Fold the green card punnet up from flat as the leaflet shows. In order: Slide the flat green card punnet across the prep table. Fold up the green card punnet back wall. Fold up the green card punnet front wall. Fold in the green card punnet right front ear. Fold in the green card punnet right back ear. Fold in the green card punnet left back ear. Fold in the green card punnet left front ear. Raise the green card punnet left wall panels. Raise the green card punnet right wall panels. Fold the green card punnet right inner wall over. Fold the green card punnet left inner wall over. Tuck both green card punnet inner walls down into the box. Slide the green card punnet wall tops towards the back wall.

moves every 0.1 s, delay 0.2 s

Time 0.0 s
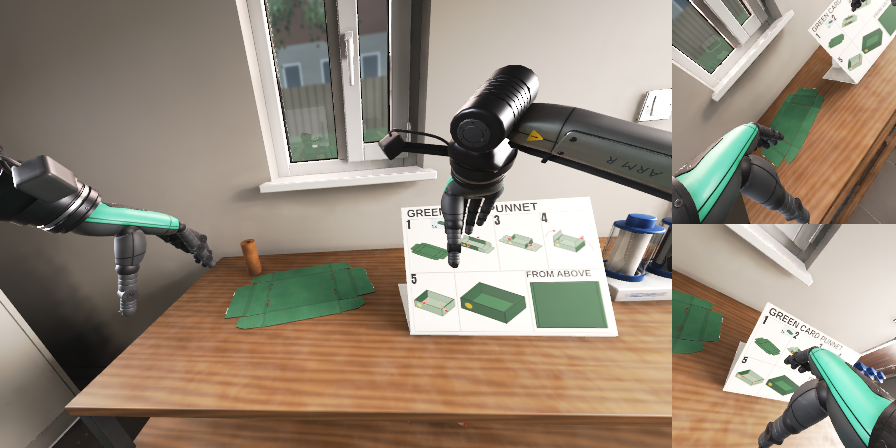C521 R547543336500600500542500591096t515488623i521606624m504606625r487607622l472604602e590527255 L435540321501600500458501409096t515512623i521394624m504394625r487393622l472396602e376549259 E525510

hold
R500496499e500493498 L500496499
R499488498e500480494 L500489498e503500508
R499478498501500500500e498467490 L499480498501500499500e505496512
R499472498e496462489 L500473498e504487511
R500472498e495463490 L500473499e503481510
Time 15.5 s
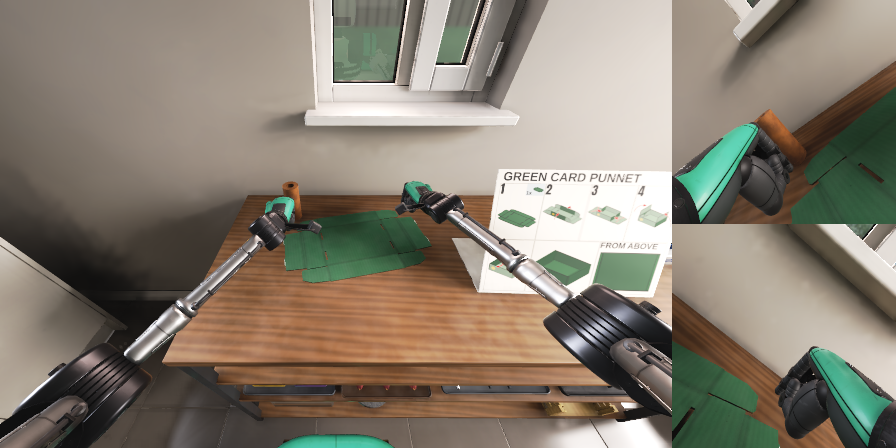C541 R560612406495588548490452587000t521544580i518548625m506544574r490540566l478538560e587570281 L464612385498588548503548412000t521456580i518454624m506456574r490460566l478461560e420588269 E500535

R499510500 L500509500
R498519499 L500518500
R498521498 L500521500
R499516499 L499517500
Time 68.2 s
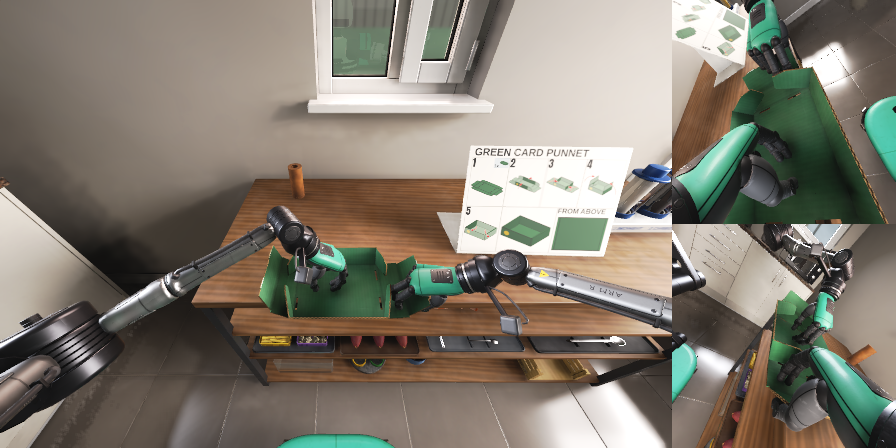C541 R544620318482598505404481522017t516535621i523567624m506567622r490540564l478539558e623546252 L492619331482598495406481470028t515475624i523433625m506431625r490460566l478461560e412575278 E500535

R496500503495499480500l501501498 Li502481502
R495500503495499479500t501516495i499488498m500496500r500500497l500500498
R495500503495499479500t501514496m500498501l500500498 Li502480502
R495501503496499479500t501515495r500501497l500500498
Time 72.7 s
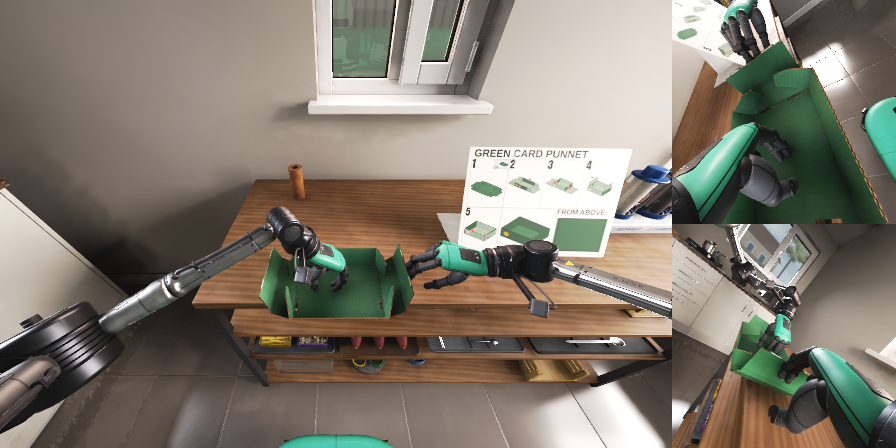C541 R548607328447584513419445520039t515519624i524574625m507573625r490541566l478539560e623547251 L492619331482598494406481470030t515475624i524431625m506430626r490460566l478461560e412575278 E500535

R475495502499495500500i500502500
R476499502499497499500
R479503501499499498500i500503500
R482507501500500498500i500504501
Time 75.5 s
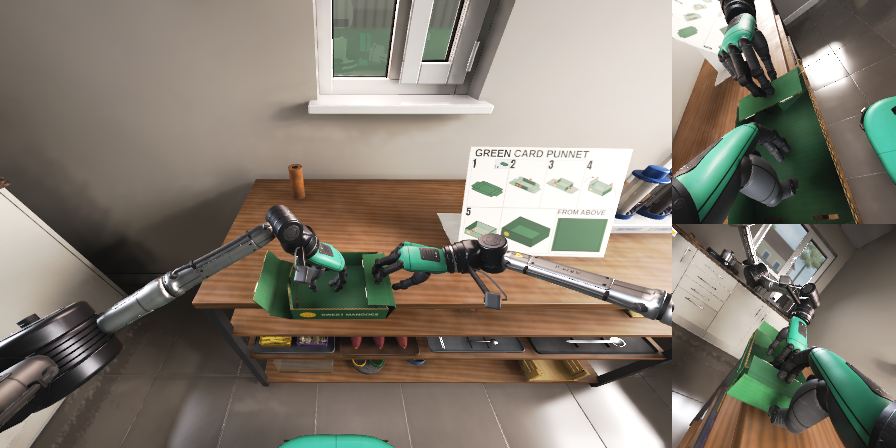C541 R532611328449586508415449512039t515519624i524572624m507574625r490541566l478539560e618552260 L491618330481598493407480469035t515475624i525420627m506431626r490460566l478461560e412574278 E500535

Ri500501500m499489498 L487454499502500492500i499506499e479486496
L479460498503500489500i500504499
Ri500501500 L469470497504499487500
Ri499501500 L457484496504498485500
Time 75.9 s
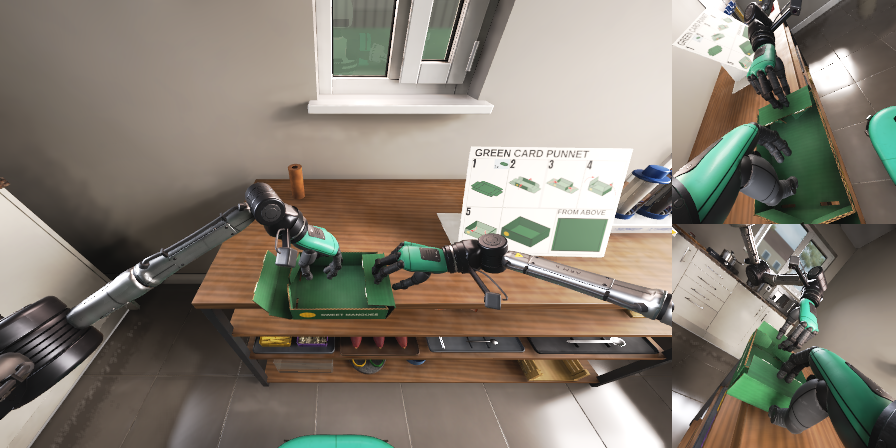C541 R532611328449586508415449512039t515519624i524573625m507575625r490541566l478539560e618552260 L488601329489599497406488467029t515475624i524430626m506432626r490460566l478461560e406570277 E500535

L448495495505498483500
Ri500501500 L445503494505498482500
Rm499489498 L447508495505499482500
L452515496506498482500
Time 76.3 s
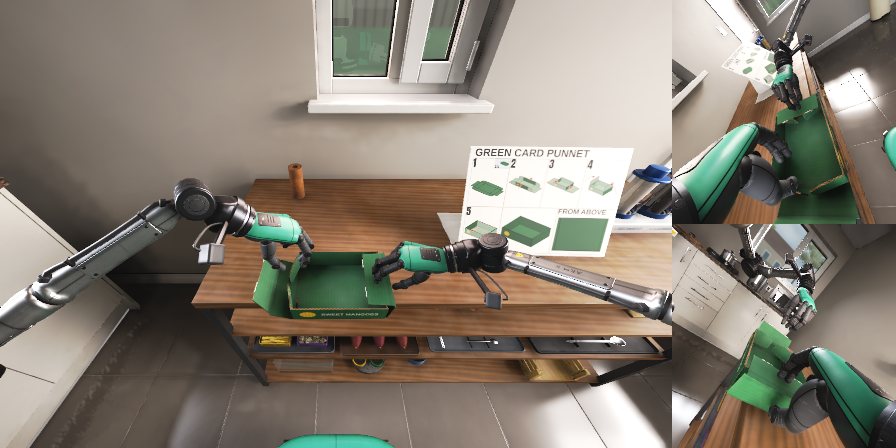C541 R532611328449586508415449512040t515519624i523574625m507574625r490541566l478539560e618552260 L472592327510599504407511465028t515475624i524432625m506432626r490460566l478461560e388565261 E500535

L456521498506497482500
L461527500506497484500e493495469
Rm499490499 L468531501505498487500e501509479
L482535502503500491500e508522489
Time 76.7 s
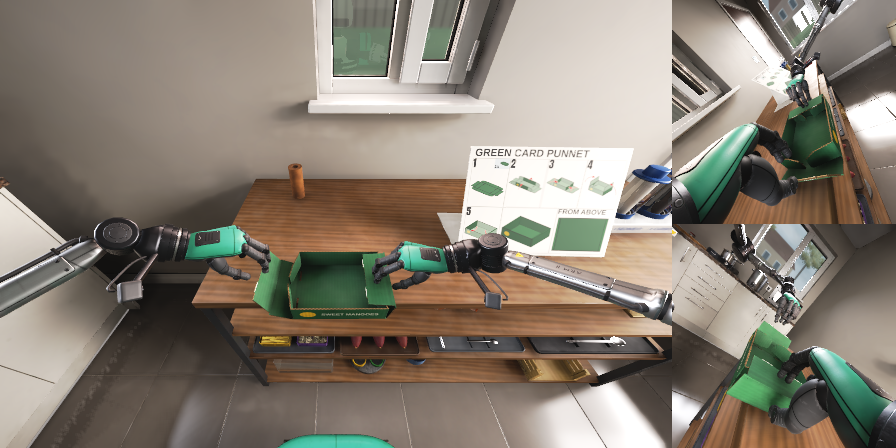C541 R532611328449586508415449512040t515519624i524574625m506574625r490541566l478539560e618552260 L453596325535593514414538465028t515475624i524432625m506432626r490460566l478461560e377557239 E500535

L497532503502502494500
Rm499490499 L513520505502504495500
L523508505502506494500
L527499506502509492500
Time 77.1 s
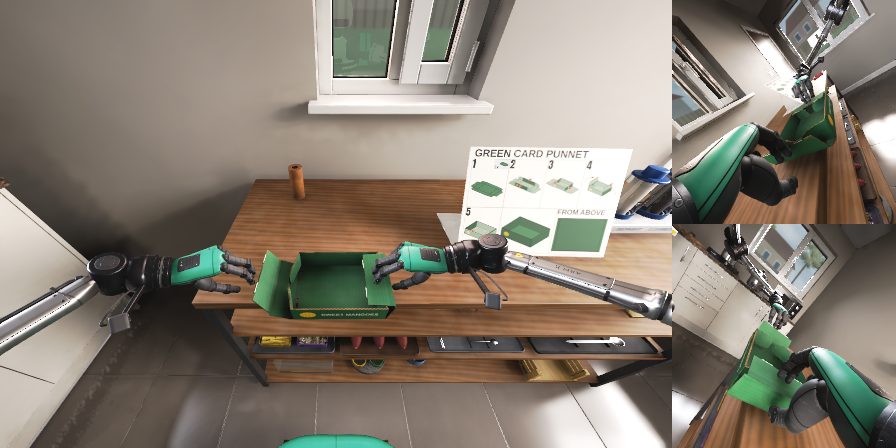C541 R532611329450586508415449512040t515519624i524574625m506574625r490541566l478539560e618552260 L446611326549585519421553469028t515475624i524432625m506432626r490460566l478461560e381567235 E500535

L526495506503511490500
L526492506503512490500
L525493506502513491500m500499500
Rm499491500 L524495506501513493500i500499500
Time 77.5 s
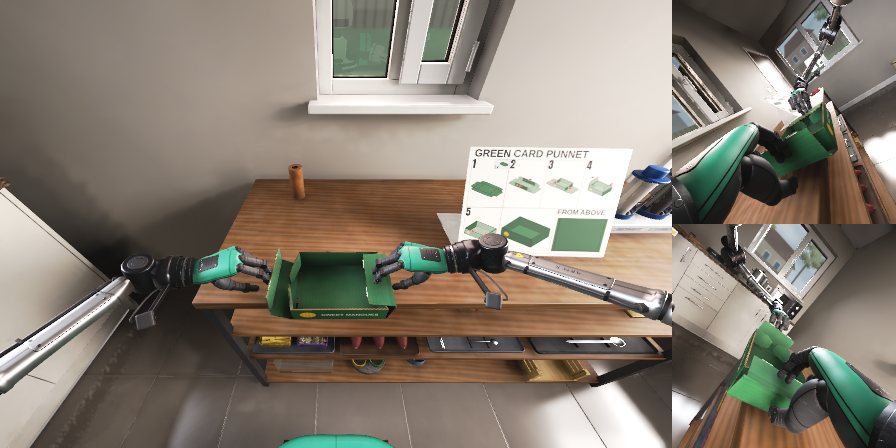C541 R532611329449586508415449512039t515519624i524574625m506573625r490541566l478539560e618552260 L457609328562577515425564482027t515475624i524433625m506432625r490460566l478461560e389577242 E500535

Rm499492500 L523498506500512496500i500498500
L521503506500509498500
L519506506500506500500
L517505505500503501500
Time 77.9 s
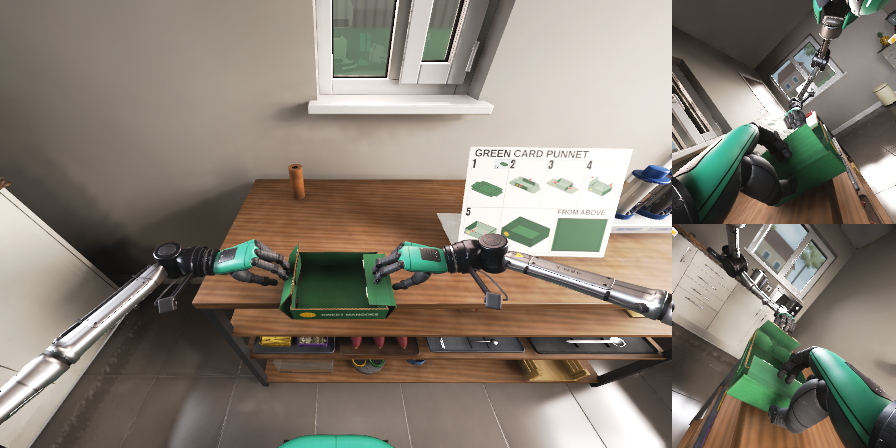C541 R532611328449586508415449512039t515519624i524574625m506573625r490541566l478539560e618552260 L467607329570571504429570496027t515474624i524433625m506431625r490460566l478461560e397583252 E500535

L515503503500501503500e502500506
Rm500493500 L515502502500499505500e498497504
L512502502500499506500i500501500
L508501501
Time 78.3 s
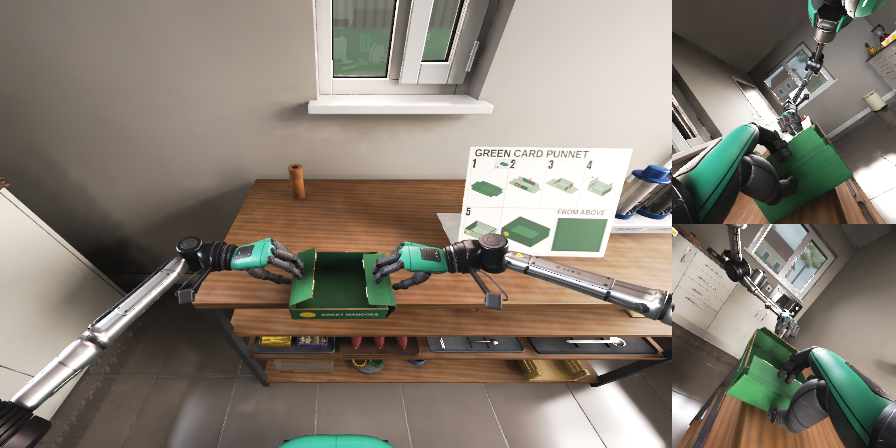C541 R532611328449586508415449512040t515519624i524574625m506574625r490541566l478539560e618552260 L474609330569573501428569499028t515474624i524431625m506433625r490460566l478461560e399583255 E500535

hold
Rm499494500
Lt499495499m500498501
L503503501499500502500
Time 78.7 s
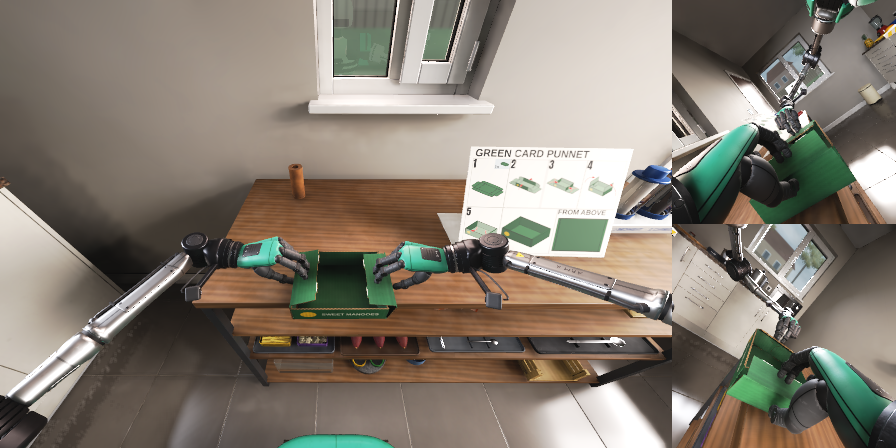C541 R532611329450586508415449512039t515519624i524574625m506573625r490541566l478539560e619552260 L476608330566576502424566499031t516478625i524432625m506432625r490460566l478461560e399582256 E500535

Rm500495500 L502504501499500509500m500500501
L503504501499500515500t500492499i499502500m500502500r500500498l501500499
L504505501499501518500t500492499i499503500m500504499r500500497l501500497
L504506501499500518500
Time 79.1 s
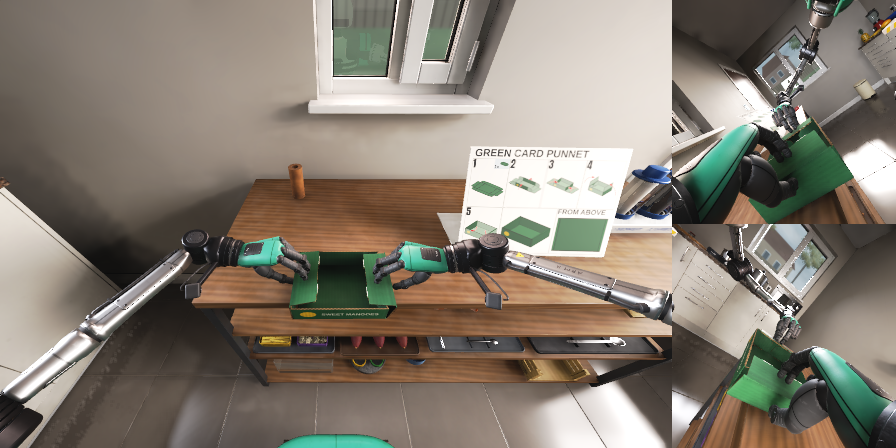C541 R532611329450586508415449512040t515519624i524574625m506574625r490541566l478539560e619552260 L476609330556583501417556498028t515475624i524432625m506431625r490460566l479461559e397579257 E500535

L505506501500500518500r500500497l500500497
L505507500500500519500t500497499i500500499m500503499r500500497
Rm499495501 L505508500499500519500t500499500i500499500m500501500l500500498
L505509501499500519500t501500500r500499498l500499499
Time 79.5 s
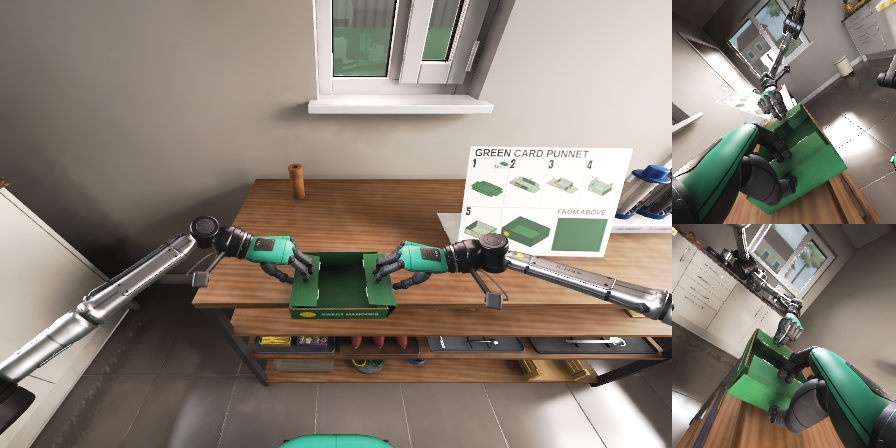C541 R532611329450586508415449512040t515519624i524574625m507574625r490541566l478539560e619552260 L476610331536593501407536498024t515473624i523434625m506432625r490460562l479460556e396575261 E500535

L505509501499500519500t500499500r499499500
L504510501500500519500t500499500
L504509501500500518500l500500501
L503509501499500518500i500499500r500500501
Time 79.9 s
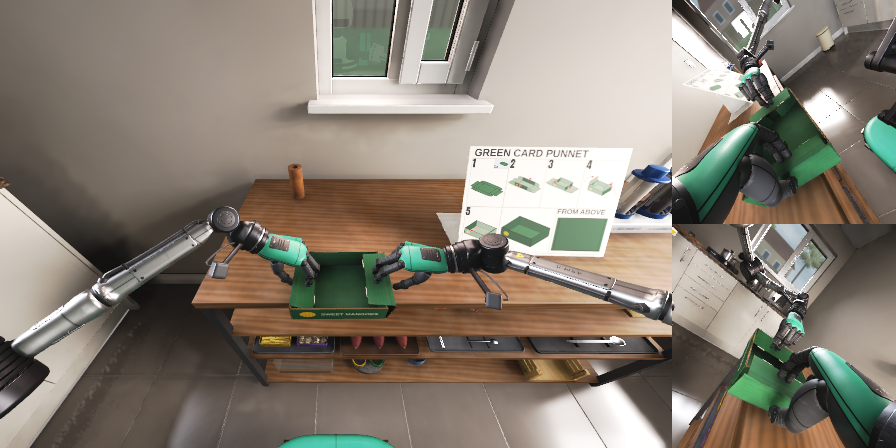C541 R532611329450586508415449512040t515519624i524574625m506575625r490541566l478539560e618552260 L477613331510600500401510498027t515475624i523433625m506432625r490459560l478460555e397572267 E500535

L503509501499500519500t500498500l501501501
L502509501500500519500r500500501
L502508501500500519500
Rm499494500 L501507501500500517500t501493498i500503499m500503499r500500501l500500501
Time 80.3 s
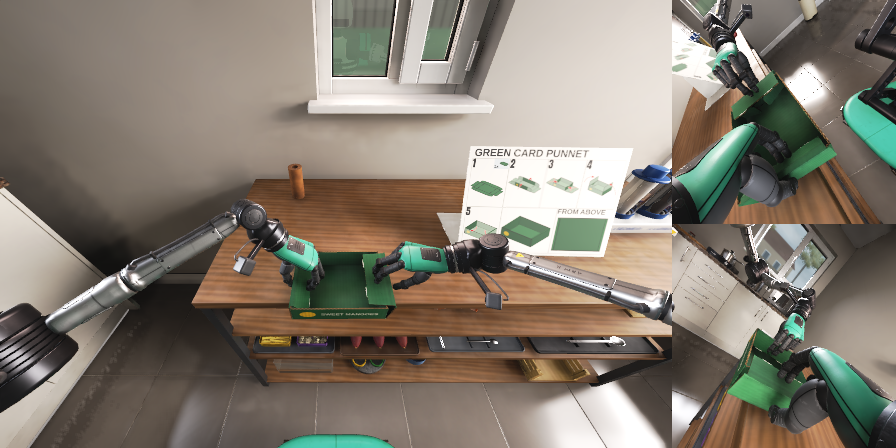C541 R532611328449586508415449512040t515519624i524574625m506575625r490541566l478539560e618552260 L477616330480598500402480498028t515476624i523432625m506432625r490459562l479460556e404569276 E500535

L499505502
L497503502500500503500t501492498i500503499m500504499
L496502501t500491499i500503500l500500499
L496502501t500490498m500505499r500500499
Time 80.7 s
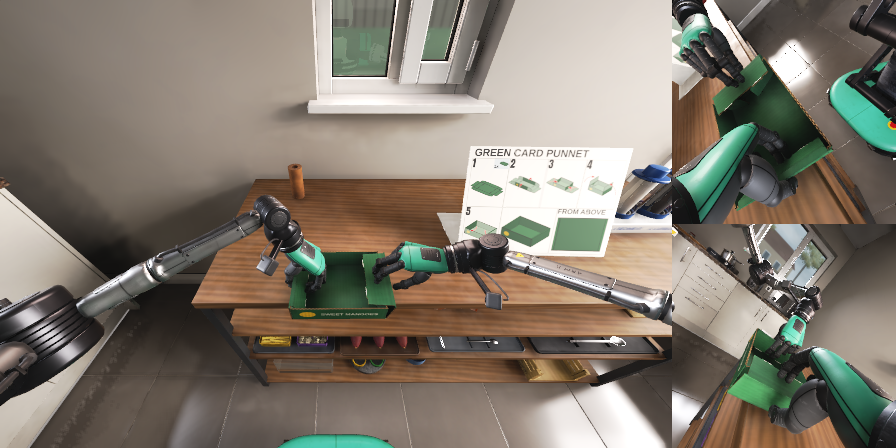C541 R532611328449586508415449512040t515519624i524574625m506575625r490541566l478539560e618552260 L477617330466594500406466498026t515474624i523434625m506432624r490459563l478460557e408568280 E500535

L495502501499499499500t501490498i500504499
L495501501499499497500t501489497i499505498m500507498e493497497
Rm500493500 L494500501500500492500
L494499501500500488500t501489497i499507498m499509497r500499499l501500499
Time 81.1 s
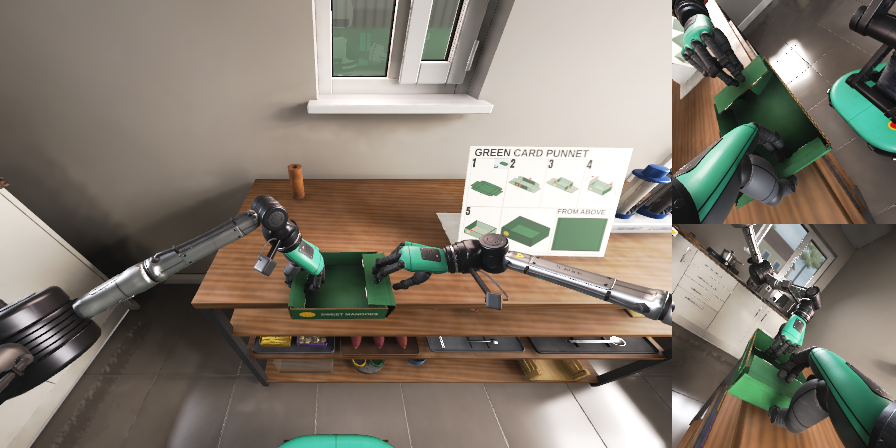C541 R532611328449586508415449512040t515519624i524574625m506575625r490541566l478539560e618552260 L476617330468595499405468498024t515471624i524433625m507432625r490459562l478460556e406568279 E500535

L494499501500500485500t501489497i499508499m499510497
L494500501500500484500t501489497r500499499
L494500501500500483500t501488497i499509498m500510497r500500499
L494500501500500483500t502488497i499511497m500510497l500499499
